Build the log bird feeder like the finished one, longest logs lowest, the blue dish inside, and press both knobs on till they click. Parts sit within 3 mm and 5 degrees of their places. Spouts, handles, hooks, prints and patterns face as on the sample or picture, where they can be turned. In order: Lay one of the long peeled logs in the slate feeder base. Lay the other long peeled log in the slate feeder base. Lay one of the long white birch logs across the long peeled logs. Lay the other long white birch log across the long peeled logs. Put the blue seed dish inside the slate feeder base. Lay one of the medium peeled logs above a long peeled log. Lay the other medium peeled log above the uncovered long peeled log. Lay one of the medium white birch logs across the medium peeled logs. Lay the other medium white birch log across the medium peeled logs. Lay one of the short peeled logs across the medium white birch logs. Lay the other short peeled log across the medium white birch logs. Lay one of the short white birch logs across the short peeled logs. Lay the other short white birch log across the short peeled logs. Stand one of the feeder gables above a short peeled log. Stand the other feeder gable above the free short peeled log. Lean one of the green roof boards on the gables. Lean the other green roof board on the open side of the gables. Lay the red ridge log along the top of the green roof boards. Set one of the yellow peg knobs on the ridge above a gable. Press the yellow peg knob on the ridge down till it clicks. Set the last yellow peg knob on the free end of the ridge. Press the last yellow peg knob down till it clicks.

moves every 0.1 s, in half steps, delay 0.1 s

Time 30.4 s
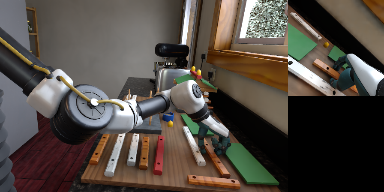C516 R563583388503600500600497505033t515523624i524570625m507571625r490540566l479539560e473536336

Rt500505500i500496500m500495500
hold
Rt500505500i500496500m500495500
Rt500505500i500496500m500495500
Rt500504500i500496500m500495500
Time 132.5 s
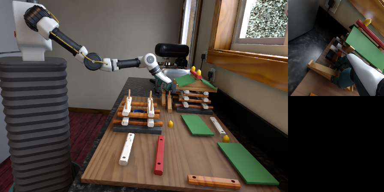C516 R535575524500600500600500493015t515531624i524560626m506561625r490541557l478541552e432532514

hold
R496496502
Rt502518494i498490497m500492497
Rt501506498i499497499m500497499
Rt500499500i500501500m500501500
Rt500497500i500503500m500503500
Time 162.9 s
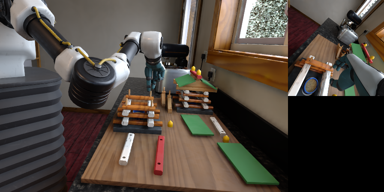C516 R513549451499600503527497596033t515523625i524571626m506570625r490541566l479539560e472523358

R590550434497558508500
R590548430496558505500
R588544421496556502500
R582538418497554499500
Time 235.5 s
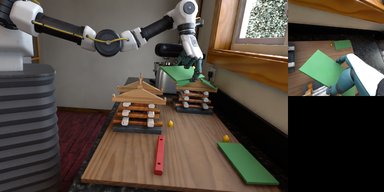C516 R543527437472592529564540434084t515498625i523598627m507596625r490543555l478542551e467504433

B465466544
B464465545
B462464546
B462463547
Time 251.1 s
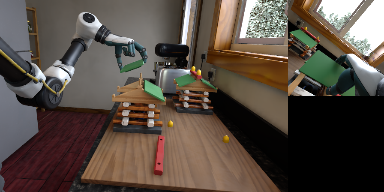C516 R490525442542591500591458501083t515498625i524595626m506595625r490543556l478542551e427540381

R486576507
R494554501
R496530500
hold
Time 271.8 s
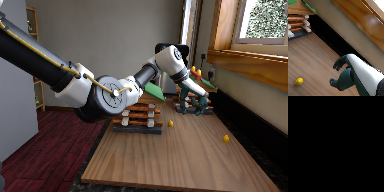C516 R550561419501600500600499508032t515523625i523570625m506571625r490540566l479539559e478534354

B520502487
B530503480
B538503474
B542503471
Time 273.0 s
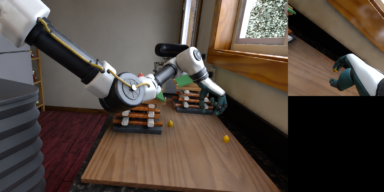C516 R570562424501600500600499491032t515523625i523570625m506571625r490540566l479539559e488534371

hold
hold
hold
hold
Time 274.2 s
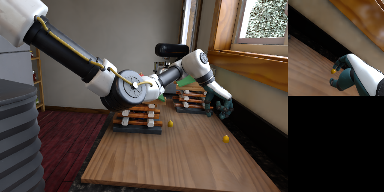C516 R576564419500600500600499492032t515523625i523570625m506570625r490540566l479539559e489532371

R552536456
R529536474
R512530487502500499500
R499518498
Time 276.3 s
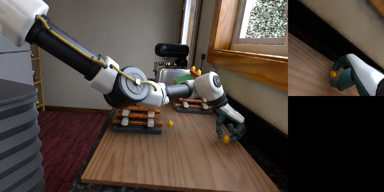C516 R586582412500600500600500492032t515523625i523570625m506570625r490540566l479539559e490530372

R496502497
hold
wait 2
Rt500506499i500496500m500496500
hold
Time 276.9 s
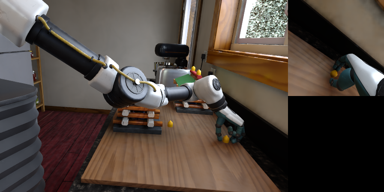C516 R586583412500600500600500492032t515523625i523570625m506570625r490540566l479539559e490530373

Rt500505500i500496500m500496500
Rt500503500i500495500m500496500
Rt500503500m500496500
Rt500503500i500495500m500496500
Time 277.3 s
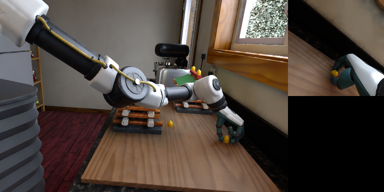C516 R586584412500600500600500492021t515529624i523565625m506565625r490540566l479539559e490530373

Rt500503500i500495500m500496500
Rt500499500i501500500m500496500
Rt500501500i500499500m501500500
Rt500506498i500497499m500499499r500500499
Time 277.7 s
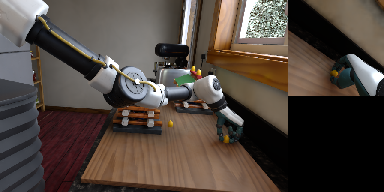C516 R586583412500600500600500492016t515530625i524561626m506561625r490540566l479539559e490530373

Rt501510498i499495499m500498499r500500497l500500498
Rt500508498i499496499
R495492498t501507498i499495498r500500497l501500497
R496482497r500500497
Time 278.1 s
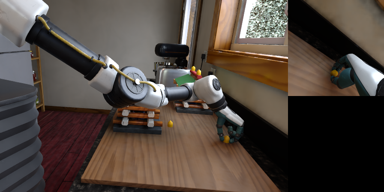C516 R586583412500600500600500492015t515532624i524561626m506561625r490540564l479539558e490530373

R495470498l501501497
R490460503i499496499m500497499r500500497
R478458509498496501500t501507498l500500498
R463454519498492501500t501508498r500501497l500500498
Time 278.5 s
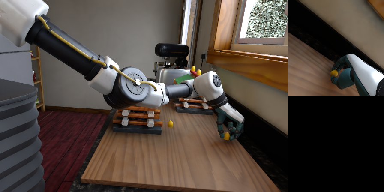C516 R585579412500600500600500492015t515531624i524561625m506561625r490540561l479540555e490530371

R445452528500490500500i499495498m500497498
R426442540500486500500r500501498l500501498
R413438549500482500500t502508498i499494498m500496498r500501498
R403434556500480500500t502510498l500501499
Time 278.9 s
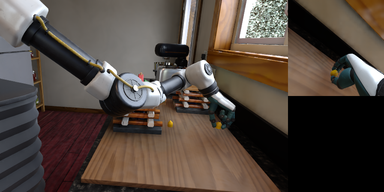C516 R576570417500600500600500499014t515532624i524561625m506561625r490541558l479540552e489534365

R399434558501480502500r499501499l500501499
R398432559501480502500r499501499
R399434558501480502500t501510497
R399434561501478502500
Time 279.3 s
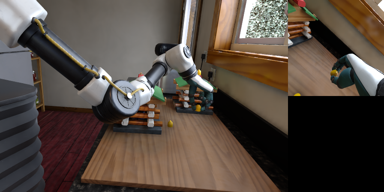C516 R557558428501600500599499512014t515532624i524561625m506561624r490542556l478541551e485539366

R399436561500478500500
R397436562500478500500
R396438560498480501500
R398438559499480503500
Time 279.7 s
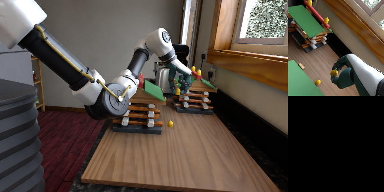C516 R537546440501600500596499527014t515532624i524561625m506561625r490542556l478541551e476542378

R398440559501478502500
R399442558500478500500
R399444558500480500500
R407452552500482500500
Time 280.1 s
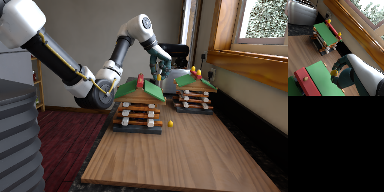C516 R517534452500600500591500540014t515532624i524561625m506561625r490542556l478541551e463542395

R424464541500484500500
R447484529
R470498515501494502500
R487506505
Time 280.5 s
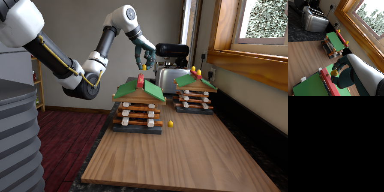C516 R502527461501600500587499550014t515532624i524561625m506561625r490542556l478541551e450538407

hold
hold
R496496500
hold
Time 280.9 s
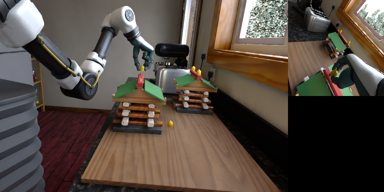C516 R501529462500600500586500551014t515532624i524561625m506561625r490542556l478541551e448539407

hold
hold
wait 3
R499498498
hold
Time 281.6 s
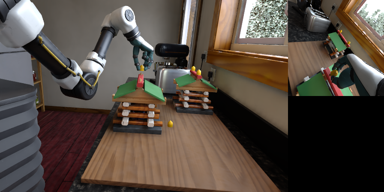C516 R500529462500600500586500551014t515532624i524561625m506561625r490542556l478541551e448539407

hold
hold
R495500498502500499500
R494504496504500500500
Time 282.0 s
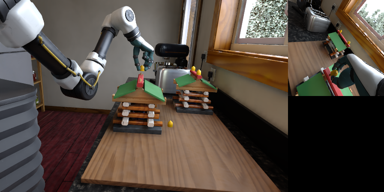C516 R501529462500600501586500551014t515532624i524561625m506561625r490542556l478541551e449539406

R494508496
R496508497502500499500
R497508499
R496508500
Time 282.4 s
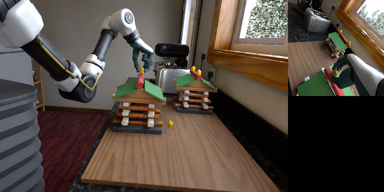C516 R500531462500600502586499551014t515532624i524561625m506561625r490542556l478541551e448541405

R496508500
R497508499
hold
hold
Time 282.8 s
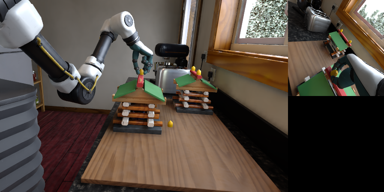C516 R500533462500600502586499551014t515532624i524561625m506561625r490542556l478541551e447542404

hold
Rt501507498i499495499m500497499r500501500
Rt500502500i500498500m500499500r500501500
Rt500499500i500501500m500501500r500499500
Rt500497500i500503500m500503500r500499500
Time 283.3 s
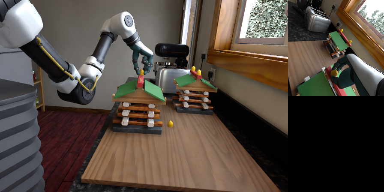C516 R500533462500600502586499551015t515532624i524562626m506561625r490543556l478541551e447542404

Rt500495500i500505500m500505500
Rt500493500i500508500m500508500r500499504l500500503
Ri500506500l500499503
Rt500497500r500499507l501498506
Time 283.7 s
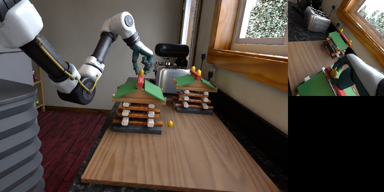C516 R500533462500600502586499551025t515527624i524567626m506566625r490541557l478541551e447542404

Rl500499504
Rr500500504l500500503
Rr500500502l500500502
R496484497r500500502
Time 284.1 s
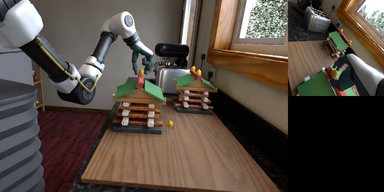C516 R500533462500600502586499551032t515524624i524570626m506570625r490540564l478540557e447542404

R497468499
R501456502l501500501
R505458504
R514472511497500499500
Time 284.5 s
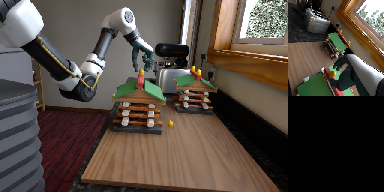C516 R501529462500600503586499551032t515524624i524570626m506570625r490540566l478539559e448539406

R523486515496500500500
R523502515
R515512508497500499500
R504516503
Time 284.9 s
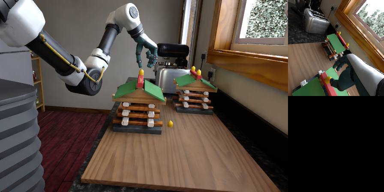C516 R505526465500600500586500551032t515524624i524570626m506570625r490540566l479540559e452535408

R498514501
R497518499
R499524498
R500530500
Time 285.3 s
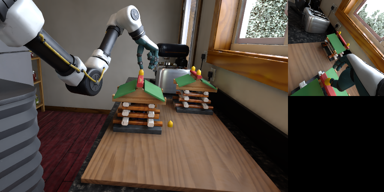C516 R506527465500600500586500551032t515523624i524570626m506570625r490540566l479540559e453535408

R500536500
R499542503
R499548503t499500501
hold
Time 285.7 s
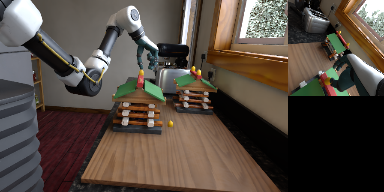C516 R505528465500600501586500551031t516525623i524570626m506570625r490540566l479540559e453536407

Rt499498502
hold
hold
Rt499497503
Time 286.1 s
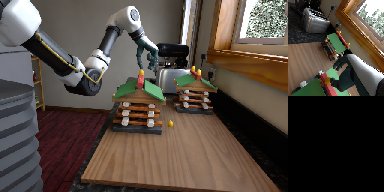C516 R505528465499600501586500551030t515526623i524570626m506570625r490540566l479540559e453536407

R503540501
R501528502t499497503
R501514502t499496502
R501500502t499496501
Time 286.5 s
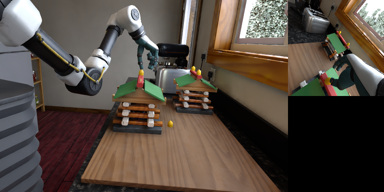C516 R505527465499600500586501551030t515525625i524570626m506570625r490540566l479540559e454535408

R494490496
R481484489503500496500t500498500
R469484482505500497500t500500499
R464492478t501502499
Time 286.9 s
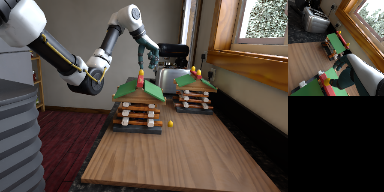C516 R506526465499600500586501551034t514521626i524570626m506570625r490540566l479540559e453535408

R471508483504500500500t500502499
R485524492t500502499
R495532498
R497534499
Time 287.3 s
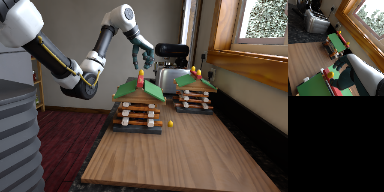C516 R500528462500600503586499551032t515524625i524570626m506570625r490540566l479540559e449539406

R497524499
hold
hold
hold
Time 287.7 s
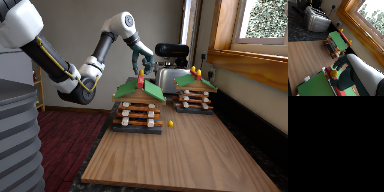C516 R500533462500600502586499551031t515524625i524570626m506570625r490540566l479540559e447542404

hold
Rt500505500i500494500m500496501
hold
Rt500505500i499494500m500496500
Rt500505500i499494500m500494500
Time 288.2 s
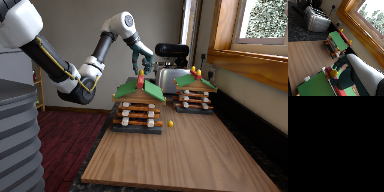C516 R500533462500600502586499551024t515527625i524566626m506567626r490540566l479540559e447542404

Rt500505500i500494500m500494500
Rt500505500i500496500m500495500
R496498497t500500499i500499499m500494499
Rt500504499i499496499m500498499
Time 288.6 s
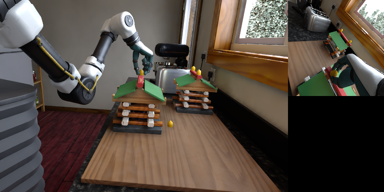C516 R500533462500600503586499551016t515531625i524562626m506561626r490540566l479540559e447542404

Rt501509497i499493498m500497498r500500499l500500499
Rt501511497r500500497l500500497
hold
R497492499m500497499r500500497
R497488499r500500497l501501498
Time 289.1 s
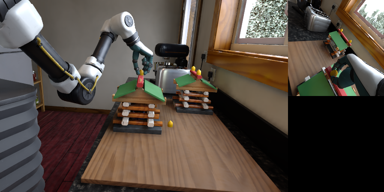C516 R500533462500600502586499551014t515532624i524561626m506561625r490540563l479540556e447542403

R497488499l501501498
Ri499493498m500496499r500500497l501501498
Rl500500498
Rr500501497l500500498
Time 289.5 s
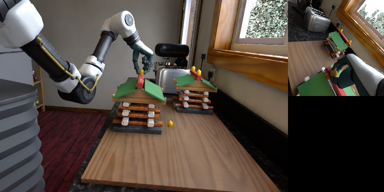C516 R500533462500600502586499551014t515532624i525561626m506560625r490540560l479541554e448541404

Rt501511497l500500498
hold
Rr500501498l500501499
R497498499
R497502499
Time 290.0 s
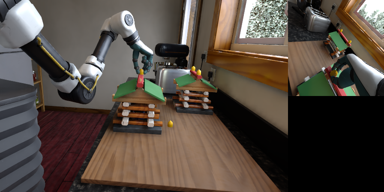C516 R500532462500600502586499551014t515532624i525561626m506560625r490542557l478541552e448541404

Ri498493498r499501499
R496500497
Rm500496498l500500499
hold
Rt502512497
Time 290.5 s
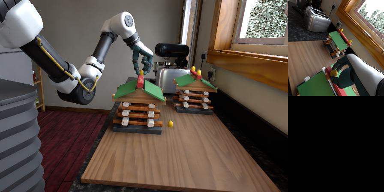C516 R500533462500600503586499551014t515532624i524561626m506560625r490543556l478542551e447542403

Rt501509498i499494498m500497499
Rt500503500i500498500m500499500
Rt500499500i500501500m500501500
Rt500497500i500503500m500503500
Rt500495500i499505500m500505500
Rt500491499i500510499m500510499r500499504l501498502
Rt500495500i499507499m500508500l501498505
Ri500504499m500504500r500498507l500499504
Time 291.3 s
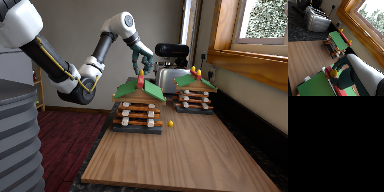C516 R500533462500600502586499551025t515526625i524567626m507566625r490542556l478541551e447542403

R497494499l500499506
R497480499i500499500r500500503
R499466498500498500500r500500502l501500504
R509460495499488498500r500500502l501500502
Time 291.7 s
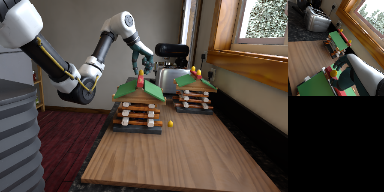C516 R500532462500600502586499551032t515524625i524571625m507570625r490540563l478539558e448541404

R525468492499478498500
R545488484500464500500r500500502
R561506478500454500500
R565520474500446500500
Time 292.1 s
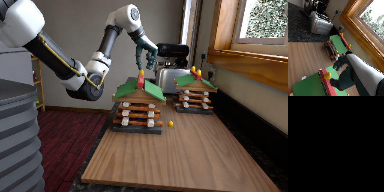C516 R505527461500600502578499562031t515524625i524570625m507570625r490540565l479539560e457539402

R565526474499444498500
R564534472500442500500
R564542472500440500500
R564550467502436499500
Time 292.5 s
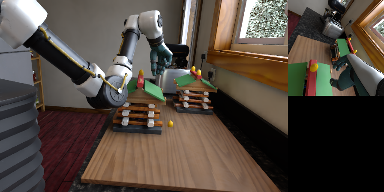C516 R519533455500600500550500587031t515524625i524570625m507570625r490541566l479539560e478538383

R565556465502436499500
R560564463500438500500
R552574462500440500500
R536588461502446499500
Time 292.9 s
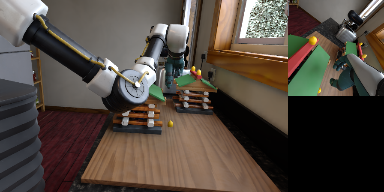C516 R532544449500600500508500600031t515524625i524570625m507570625r490541566l479539560e492531366

R522598460502452499500
R501598462500466500500
R486582469499480498500
R483560480
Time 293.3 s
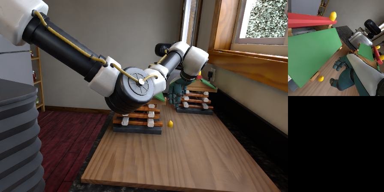C516 R538564441499600500476500597031t515524625i524570625m507570625r490541566l479539560e493530361

R486538489
R494518496
hold
hold
